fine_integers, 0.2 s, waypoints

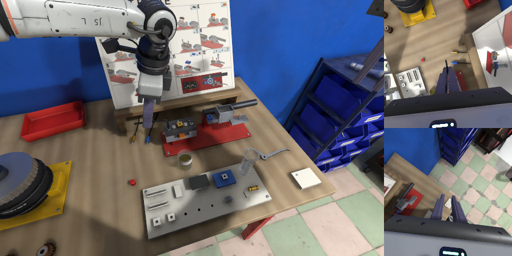R 451 -346 288, 19 -18 -96, -71 -70 0, 22. L 500 126 119, -4 23 -97, 99 11 -1, 4. Base. Head 0 48. Camera 147 0 483, 67 0 -74, 0 -100 0
45093,-34610,28795,27861,-11662,3754,2213,49968,12589,11896,-19618,-21975,-2185,411,0,0,0,4,8364

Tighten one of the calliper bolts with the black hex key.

45221,-34613,28708,27856,-11660,3728,2213,52162,12248,11797,-22507,-19634,-2698,0,5,-3,-1,-13,8364
